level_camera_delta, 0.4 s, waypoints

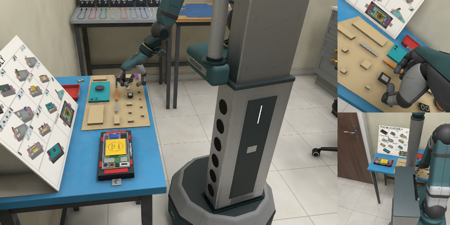R -125 501 986, 2 99 -13, -99 0 -16, 15, tips 17 25 106, 17 68 107, 6 43 75. Base. Camera 542, 1 53 85, 100 -3 0

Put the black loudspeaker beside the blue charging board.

R490530496500500500501t500500500i500500500m500500500 B500500500
